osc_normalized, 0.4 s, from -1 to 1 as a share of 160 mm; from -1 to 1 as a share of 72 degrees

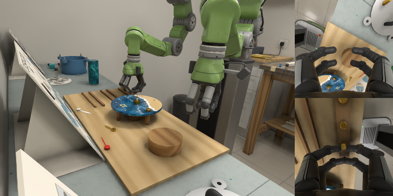R 392 -107 34, 0 0 -100, -100 2 0, 10, tips 18 -13 131, 18 13 131, -18 6 131, -18 -6 130. L 451 352 127, 0 0 -100, 91 41 0, 33, tips 18 25 131, 18 -25 131, -18 -25 130, -18 24 131. Base. Camera 851 661 340, -54 -76 -35, -83 56 6

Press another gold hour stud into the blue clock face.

[0.184, 0.218, 0.224, 0.000, 0.000, 0.000, 1.00, 0.000, 0.000, 0.000, 0.000, 0.000, 0.000, 0.000, 0.000, 0.000, 0.000, 0.000, 0.000, 0.000, -0.002, 0.001, 0.000, 0.000, 0.000, 0.48, 0.000, 0.000, 0.000, 0.000, 0.000, 0.000, 0.000, 0.000, 0.000, 0.000, 0.000, 0.000, 0.000, 0.000, 0.000]
